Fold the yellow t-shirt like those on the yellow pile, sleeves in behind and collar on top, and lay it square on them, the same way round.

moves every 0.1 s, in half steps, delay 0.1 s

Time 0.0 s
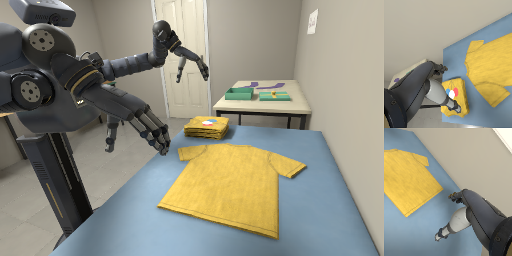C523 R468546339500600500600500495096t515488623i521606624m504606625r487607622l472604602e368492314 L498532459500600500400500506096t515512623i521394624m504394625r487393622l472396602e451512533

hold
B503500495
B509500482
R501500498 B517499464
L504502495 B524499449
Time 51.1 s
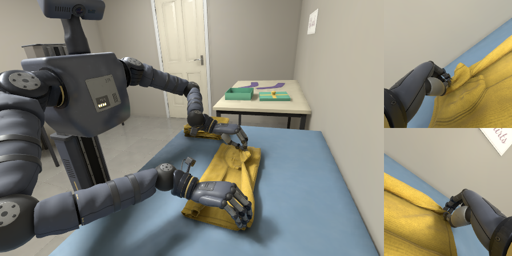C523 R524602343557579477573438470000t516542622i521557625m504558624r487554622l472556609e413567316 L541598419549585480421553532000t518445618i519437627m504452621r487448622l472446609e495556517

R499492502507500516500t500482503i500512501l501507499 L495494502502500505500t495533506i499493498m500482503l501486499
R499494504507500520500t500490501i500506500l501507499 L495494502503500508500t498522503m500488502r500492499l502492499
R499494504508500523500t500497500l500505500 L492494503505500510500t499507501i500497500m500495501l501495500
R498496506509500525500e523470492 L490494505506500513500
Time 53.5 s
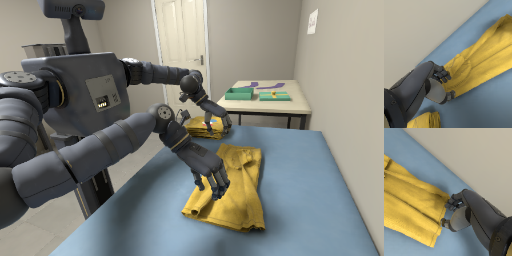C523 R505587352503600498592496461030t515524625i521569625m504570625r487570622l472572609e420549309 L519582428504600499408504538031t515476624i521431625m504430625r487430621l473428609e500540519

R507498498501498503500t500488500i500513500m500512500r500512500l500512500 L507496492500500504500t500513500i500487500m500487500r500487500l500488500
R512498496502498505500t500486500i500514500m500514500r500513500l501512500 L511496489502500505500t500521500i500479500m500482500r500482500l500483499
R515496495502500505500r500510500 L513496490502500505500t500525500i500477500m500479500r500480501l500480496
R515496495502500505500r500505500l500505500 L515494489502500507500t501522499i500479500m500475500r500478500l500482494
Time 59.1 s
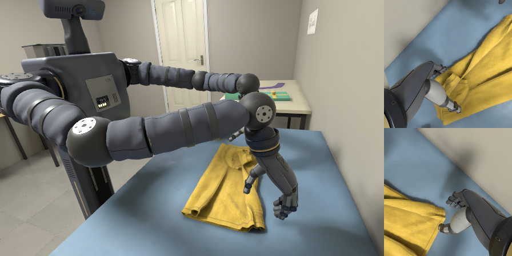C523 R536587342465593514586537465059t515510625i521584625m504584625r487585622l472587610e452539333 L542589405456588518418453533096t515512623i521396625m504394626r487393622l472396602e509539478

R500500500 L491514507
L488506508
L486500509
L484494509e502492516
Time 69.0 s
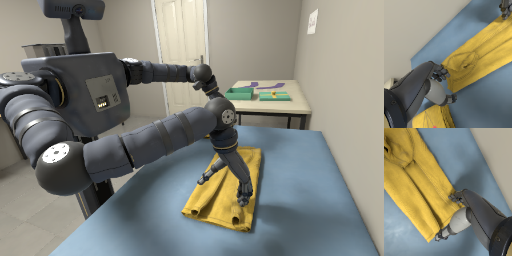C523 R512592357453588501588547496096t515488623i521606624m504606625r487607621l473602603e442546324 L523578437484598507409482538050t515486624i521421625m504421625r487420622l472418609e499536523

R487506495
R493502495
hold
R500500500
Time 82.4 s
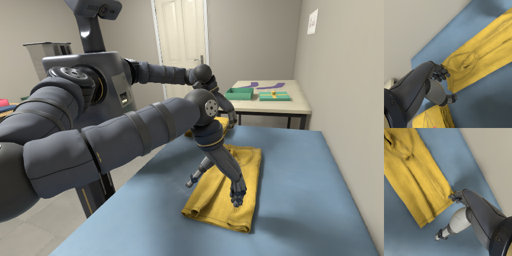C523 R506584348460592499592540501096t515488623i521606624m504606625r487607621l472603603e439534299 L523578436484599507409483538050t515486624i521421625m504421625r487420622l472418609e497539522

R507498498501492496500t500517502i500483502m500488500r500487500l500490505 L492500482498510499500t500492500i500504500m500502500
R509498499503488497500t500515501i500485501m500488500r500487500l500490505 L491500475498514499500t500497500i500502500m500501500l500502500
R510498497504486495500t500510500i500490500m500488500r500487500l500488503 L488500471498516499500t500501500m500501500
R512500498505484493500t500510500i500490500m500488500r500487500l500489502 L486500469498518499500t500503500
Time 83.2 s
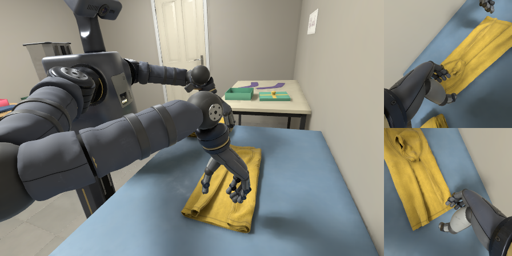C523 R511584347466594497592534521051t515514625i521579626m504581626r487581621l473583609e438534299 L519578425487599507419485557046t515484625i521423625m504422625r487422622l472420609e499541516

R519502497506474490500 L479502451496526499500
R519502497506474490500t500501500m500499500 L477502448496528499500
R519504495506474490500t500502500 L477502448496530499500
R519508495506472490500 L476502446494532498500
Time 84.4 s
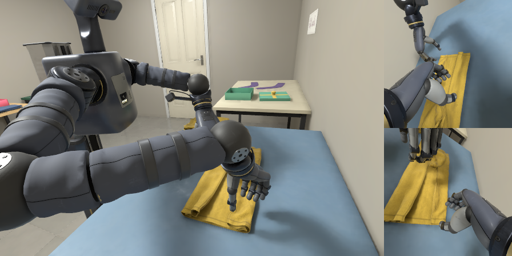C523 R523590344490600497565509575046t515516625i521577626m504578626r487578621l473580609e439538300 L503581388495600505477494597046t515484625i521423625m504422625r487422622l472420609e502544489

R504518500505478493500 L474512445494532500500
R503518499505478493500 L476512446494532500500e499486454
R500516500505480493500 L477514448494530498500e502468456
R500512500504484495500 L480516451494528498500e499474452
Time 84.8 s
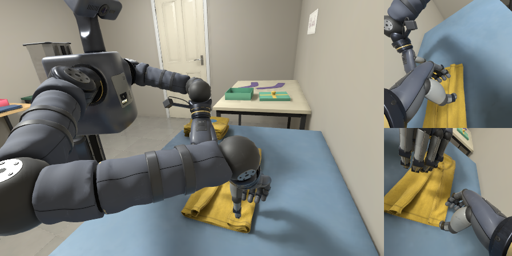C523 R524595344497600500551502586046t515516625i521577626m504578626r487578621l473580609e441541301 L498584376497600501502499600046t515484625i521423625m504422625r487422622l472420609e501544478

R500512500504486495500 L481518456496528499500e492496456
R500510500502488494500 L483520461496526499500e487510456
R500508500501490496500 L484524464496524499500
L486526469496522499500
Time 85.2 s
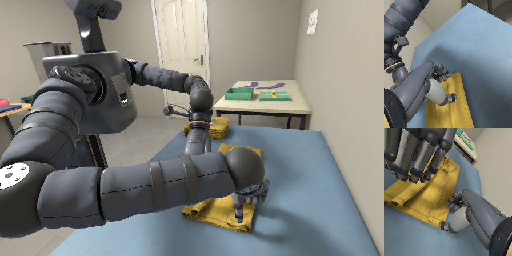C523 R524597344501600503541497591046t515516625i521577626m504578626r487578621l473580609e441543301 L494588366498600499524501597046t515484625i521423625m504422625r487422622l472420609e500542468

L489526474496520499500
L492528482498514499500
L494526489498508499500
L496524494
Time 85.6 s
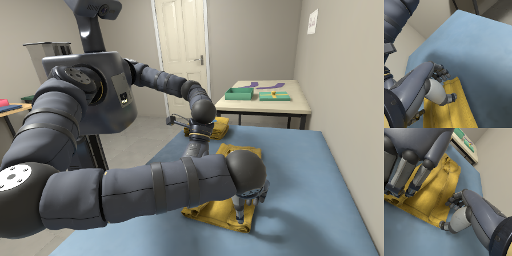C523 R525598344501600503539497592046t515516625i521577626m504578626r487578621l473580609e441543302 L491594360498600497538503593046t515484625i521423625m504422625r487422622l472420609e496546461

L499520497
L498512499
hold
hold
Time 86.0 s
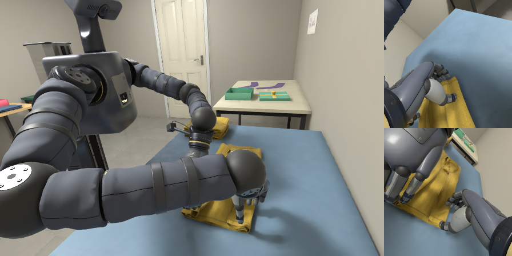C523 R525598344501600503539497592046t515516625i521577626m504578626r487578621l473580609e441543302 L491598359499600497539503592046t515484625i521423625m504422625r487422622l472420609e495548460

hold
R501508503 L502506501
R507518505497498501500 L504520501503500499500
R507520505 L502530501
R504514501 L500530500
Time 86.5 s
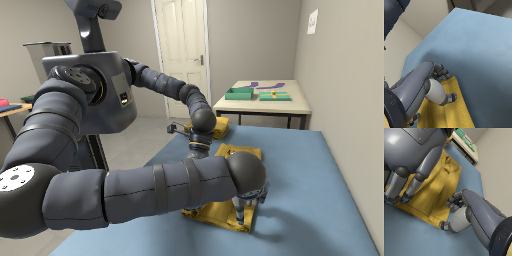C523 R525600345501600502539497592046t515516625i521577626m504578626r487578621l473580609e442544302 L491600359499600498539503592046t515484625i521423625m504422625r487422622l472420609e494549459

R500510500 L500526500
R500508500 L500520500
R500506500 L499516502
L501514503
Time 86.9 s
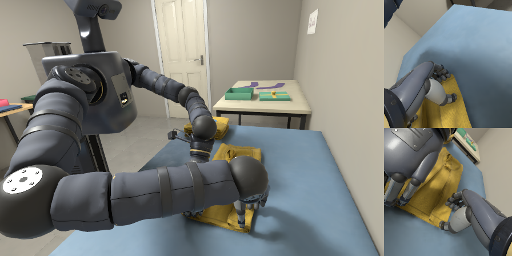C523 R526602345501600502538498592046t515516625i521577626m504578626r487578621l473580609e443546303 L491605358499600497539503592047t515485625i521423625m504423625r487422622l472420609e493552459

R501504498 L501512503
R501506498 L501510503t500498500
L501508503r500501499
R502502501
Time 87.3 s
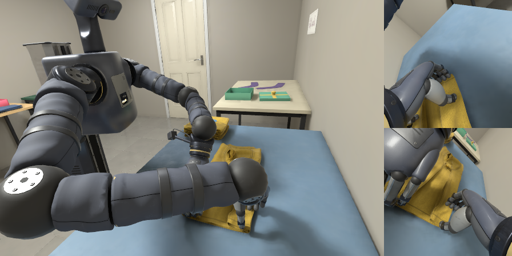C523 R525603345501600502538498592046t515516625i521577626m504578626r487578621l473580609e443546303 L491605358500600498539502592047t515485624i521423625m504423625r487422622l472420609e493552459

R502502501 L501506503m500499501
R500504500
R500504500 Lm501499501r500499501
R500504500 Lt500498500
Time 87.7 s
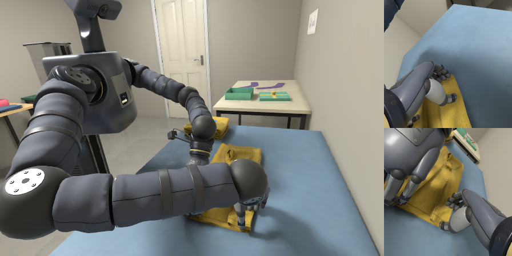C523 R526604345501600502538498592046t515516625i521577626m504578626r487578621l473580609e443546303 L491604358500600498539502592046t515484624i521423625m504423625r487423621l472420609e493552459

hold
Lm500499501
hold
Rt500500499
Lm500498501
R501504498
R501508498
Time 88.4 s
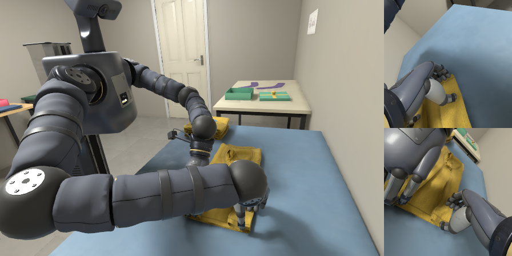C523 R526604345501600502538498592046t515516624i521577626m504578626r487578621l473580609e443546303 L491604359499600497539503592046t515484624i521423625m504423625r487422622l472420609e493552459

hold
R500506500i500500499 Lt501498499
hold
Rm500499500 Lt501499500
R500508500t500500501 Lm499499501
hold
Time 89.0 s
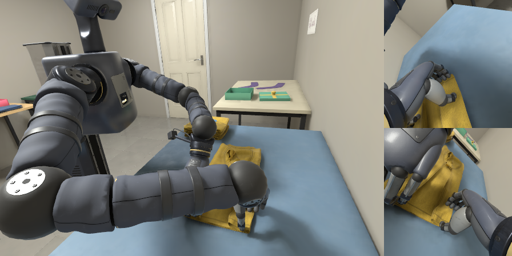C523 R526605345501600502539498592046t515516624i521577625m504577625r487578621l473580609e443546303 L491604359499600497539503592045t515483624i521423625m504423625r487422622l472420609e493552459

hold
R501508498 Lt500501500
hold
Ri499501501 Lm500498501
Lm501498501
R500508500
R501508503m499500499 L503508503
Rt500504500i500498500m500499500r500493500l500493500 L502508505t500497500i500502500m500501500r500507500l500506500
R503508503t501511498i500494499m500497499 L502508507t500491499i500505499m500503499
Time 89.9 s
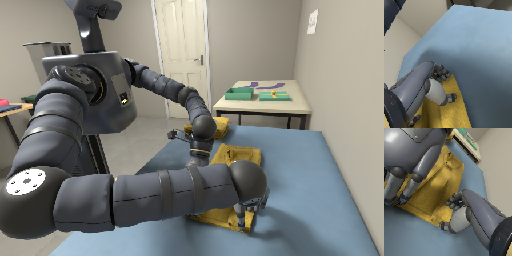C523 R526605345501600501539498592046t515516625i520577626m504577625r487578621l473580609e443547303 L491604359499600497539503592045t515483624i521423625m504422626r487422622l472420609e493552459

R502508505t501517497i500492498m500496499 L503508508t501485498i500508499m500506499l500505500
R502508505t501518496i500491498m500495499r500497500l500497500 Lt501484497i500508499m500506499r500503500l500503500
R502506505i500493499m500495500r500498500l500497500 L504506506t501487497i500507499m500506499r500503500l500503500
R502506505t501508499i500494500m500496500r500497500l500496500 L504508506t501491498i500506499m500506500r500504500l500505500
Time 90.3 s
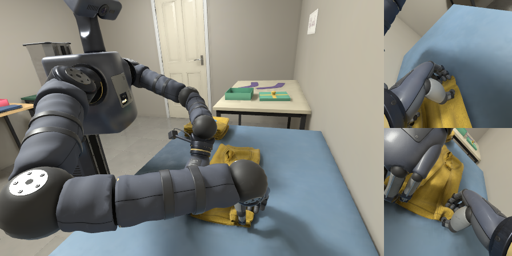C523 R526605346501600502538498592026t515530622i520570624m504573624r487571621l473573609e444547304 L491605360499600497539503592027t516470623i521430624m504427624r487429622l472426609e493552460

R502506505t501505500i500494500m500496500r500496500l500496500 L503508508t501494499i500505499m500505500r500504500
Rt501505500m500496500r500496500l500496500 Lt500495499m500504500r500504500l500504500
R501508503t500505499i500495499m500496500r500495500l500496500 L504508506t500495499i500503500m500504500r500504500l500503500
R503508503t500503499m500496500r500495500l500496500 L504510506i500503500m500504500l500503500
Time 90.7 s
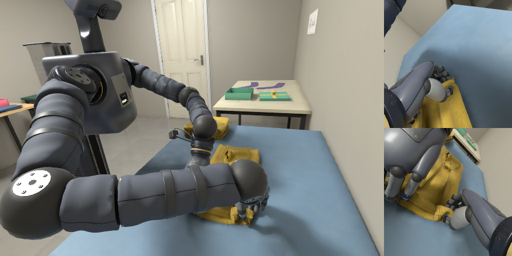C523 R527605347501600502538498592012t516538621i520564624m504567624r487567621l472568609e444547304 L492605360499600497539503592013t516462621i521437623m504432624r487434622l472431609e493552461

R501508503t500504499i500495499m500496500l500496500 L503510508t500496499i500503500m500504500r500503500l500503500
R501508503t500503499r500497500 L505510509t500496499i500503499m500504500
R501508503t500505499i500496500m500497500l500498500 L505512509t501496499i500503500r500502500l501503500
R503510503t500506499i500496500r500498500l500498500 L503512508t501496499m500504501r500502500
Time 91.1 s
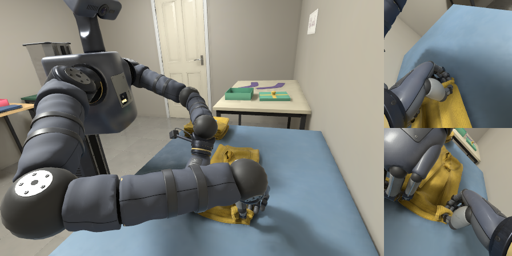C523 R527605348501600502538497592008t516539621i520560623m504563624r487562621l472564609e445548304 L492605361499600497539503592008t516460621i521439623m504435623r487437622l472435609e494553462

R503510503t500507498i500496499m500498500 L503510508i500503500
R502510505t501508498i500496499m500497500r500498500l500498500 L505510509t500496499r500502500l500501500
R502510505t501509497i500495499r500498500l500498500 L507512509t500495499i500503499m500503500l500502500
R502508505 L507512509i500503499m500503500r500502500
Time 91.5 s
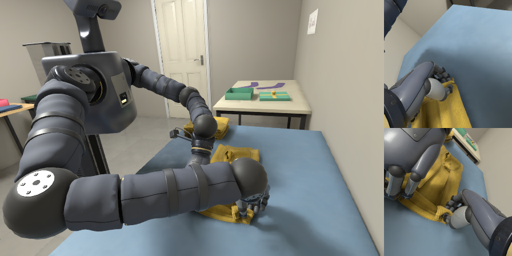C523 R527605349501600502539498592006t516539622i520559624m504561624r487559621l472562609e445548305 L492605362500600497539503592005t516459621i521441624m504437624r487440622l473437609e494553463

Ri500495499m500498500r500498500l500498500 Lt500495498i500504499m500504500l500502500
R501510503t501509497i500495499m500497500 L505512509t500494498
Rt501510497 L505512509
Ri500494498r500499500l500499500 L505510509r500501500l500501500
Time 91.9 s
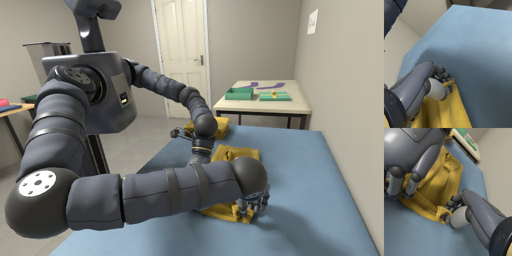C523 R527605349501600502539498592005t516539622i521558624m504560624r487557621l472559609e446548305 L492605363499600497539503592004t516459621i521442624m504438623r487441622l473440609e494553463

Rt501511496m500497499r500498500l500498500 Li499504499
Lm500504500
Ri500494498 Li500505499r500501500
R500508500 Lt501493498l500501500
Lr500502500
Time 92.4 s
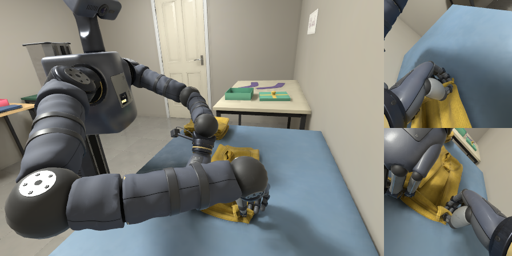C523 R527605349501600502539498592004t516539622i521558624m504559624r487555621l472557609e446548305 L493605363499600497539503592003t516459622i521442624m504439624r487442622l472441609e494553464

Lm500504500
Lt501492497i499505498l500501500
L505512504
Li499506498
hold
hold
hold
Lr500501500
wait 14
Lt501491497
hold
Li500506498m500504499
Ll500501500
hold
hold
hold
hold
hold
hold
hold
hold
R502502505497500503500 L505504509504500501500
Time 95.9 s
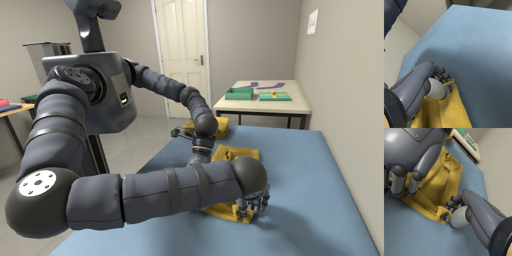C523 R527605349501600502539498592004t516539622i521558624m504559624r487555621l472557609e446548305 L493605363499600497539503592003t516459622i521442624m504440624r487444622l472443609e494553464

R503494508496502505500 L506496511
R505484510494502504500 L506486511501500503500
R506472513495500502500 L506474513497500503500r500501500
R506464517493500502500 L507464516495500502500
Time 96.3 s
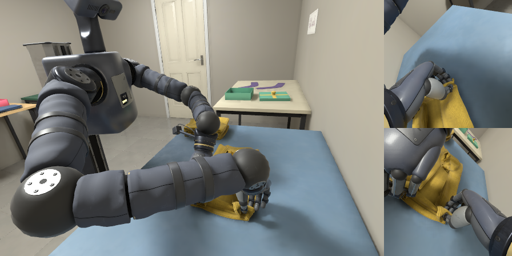C523 R528602351499600499539502592004t516540622i521558624m504558624r487555621l472557609e447548305 L494603365498600498539503592002t516459622i521442624m503441624r487444622l472443609e495552465

R507460520492500503500 L507460520495500502500m501504499
R508458523492500503500 L508458523493500502500e517476533
R511456526492500503500 L511456526492500503500e521466538
R513454533492500503500 L512456530492500503500i500507498e518472541
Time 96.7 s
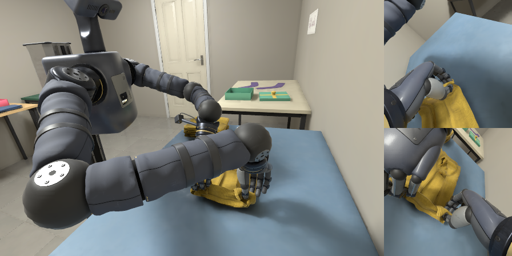C523 R530594355497600493539508592004t516540622i521558624m504558624r487555621l472557609e451546306 L496594369497600493539508592002t516459622i521442624m504441625r487445622l472443609e498549471

R513454537490500505500 L512454535492500503500t501490497e509494542
R515454543490500505500 L514454540491500505500r500501500l500501500e504506545
R517456545490500505500 L517456545491500505500m500505499
R520460549488500504500i499493498 L520458549491500505500r500502499
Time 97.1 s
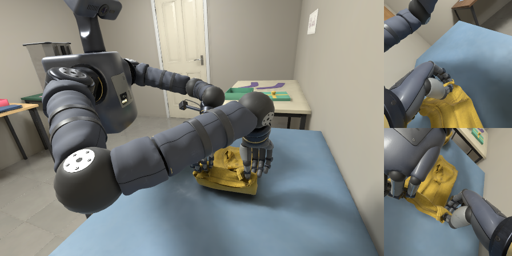C523 R533583363493599486539516591003t516540622i521558624m504558624r487555621l472557609e460543310 L499583377494599486539515591002t516459622i521442625m504441625r487445622l472444609e501546481

R521462551488500504500 L521462551491500505500t501489496i499508498l500501500
R521466556490500505500 L519468555492500503500m500505498
R520470557490500505500t501511497m501497499 L521470556490500503500m500506498l500501500
R521476556490500505500 L521476556490500505500i500508497r501501500l500501500
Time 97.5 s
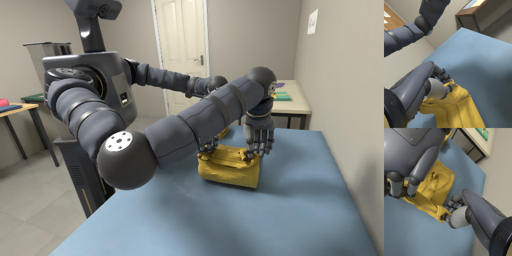C523 R538575374490597477538525589003t516540622i520558625m504558624r487555621l472557609e471541318 L503575388491597479538522590002t516459623i520443625m504441625r487446621l472445609e501546493

R521482556490498505500r500499500l501499500 L521482556491500505500t501488495
R521488556488498504500t501512496i500492498m500496499 L520488553492500503500i500509497r500502500l500501500e491502550
R519492555490500505500 L521492551492500503500
R519496550490500503500i500491497r500499500l500499500 L519496550492500503500r500501500
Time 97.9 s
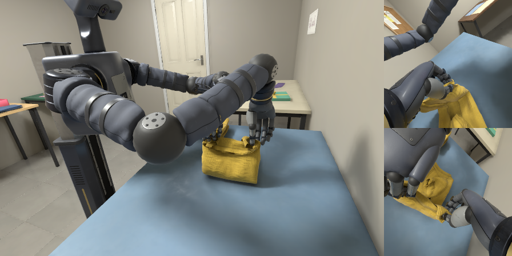C523 R542572386486594469536534587003t516540623i521558625m504558625r487554621l473556609e483538330 L508571400488595472537530588002t516459623i521443625m504442626r487447621l472446609e500548505

R518500546490500503500t500513495i500490497m500496499r500498500l500498500e531482547 L516500547494500504500t501487495
R516506541493500502500 L515504543494500504500
R513508537495500502500m500495499 L516506536494500504500
R511512532495500502500m500495498 L512510530495500502500
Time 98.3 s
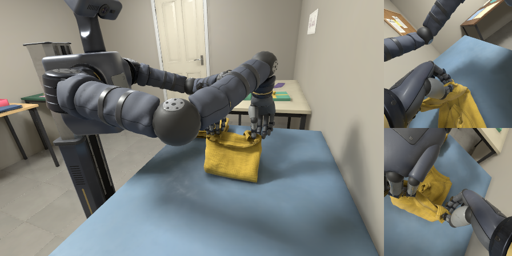C523 R546572396484592463536540584003t516540623i522558625m504557625r487553621l473554609e490535340 L512571410486593467536536586002t516459623i521444625m504442626r488448622l472446609e496551514

R511510528495500502500r500499500 L511512528496500500500
R510510523496500500500t500514495l500499500 L508512523497500501500
R508510518496500500500 L506510517497500501500
R503506510 L503506510
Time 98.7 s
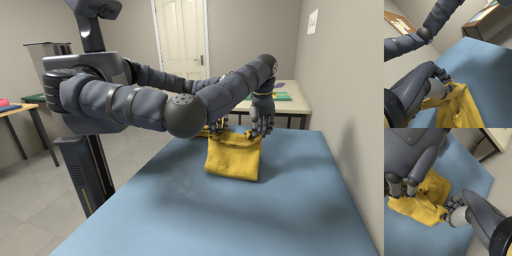C523 R549574402483590460535544583002t516540623i522557625m504557625r487552622l473554609e493535348 L514574416485592464536539585002t516459623i521444625m504442626r488448622l472446609e494553518

Ri499490496
hold
hold
hold
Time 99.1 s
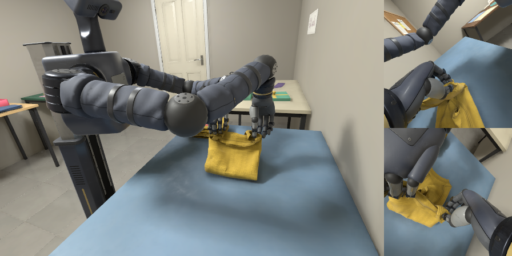C523 R549575402482590459535544582002t516540624i521557625m504557625r487552622l473553609e494535349 L514574416484592464536539585002t516459623i521444625m504442626r488448622l472446609e493554519

R500500506497500501500 L500500506497500501500
R502500512 L499502513493500502500
R503506519496498500500 L503510520493500502500
R506514524495498502500 L508516524495500502500
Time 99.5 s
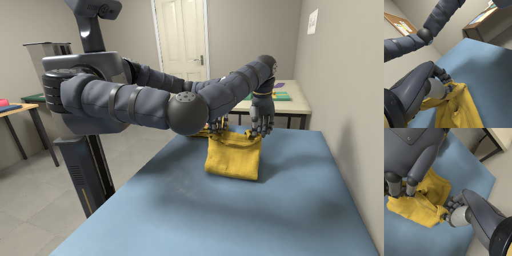C523 R549575404482589458535546582002t516540624i521557625m504557625r487552622l473553609e495534351 L514575418484591461535542584002t516459623i521444625m504442626r488448622l472446609e492555520

R509520527495500502500 L511520526495500502500
R512524529492500503500 L511524528494500504500
R512530530492500503500 L510530530494500504500m500506497
R510532530493500502500 L512532530493500502500
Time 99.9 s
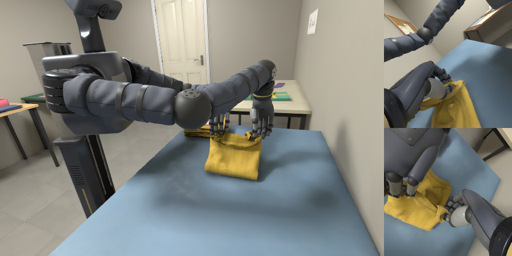C523 R551580410480586453533551579002t516539624i521557625m504557625r487552622l473553609e497535359 L516580424481589457534546582002t516459623i521443625m504442626r488448622l472446609e489559523

R509534527490500503500 L511532528493500502500
R509534525490500503500 L509534525494500504500e486514509
R508534523493500502500 L507534520494500504500e489512506
R507532520495500502500 L506534517493500502500
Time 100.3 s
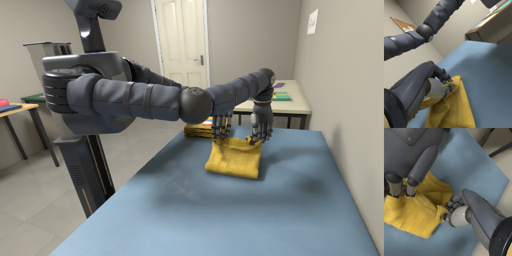C523 R553587415478582448532557576002t516539624i521557625m504557625r487552622l473553609e499536370 L519587430479586453533551579002t516459623i521443625m503442625r488448622l472446609e485563525

R507528516495500502500 L505530515495500502500
R504526512493500502500 L504526512495500502500
R503522510 L503520508
R502516505497500501500 L502516505497500501500
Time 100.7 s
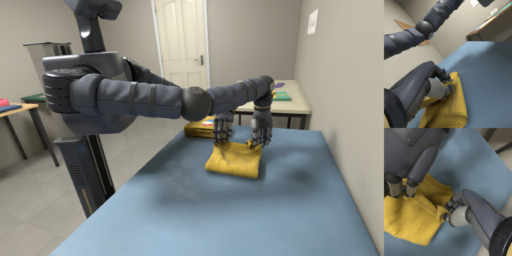C523 R555593418476579444531561573002t516539624i521557625m504557625r487552622l473553609e499537379 L520593433478583449532556577002t516459623i521443625m503442625r488448622l472446609e483566526

R501508503 L501508503
hold
hold
R500504504497498501500 L502506505496500500500
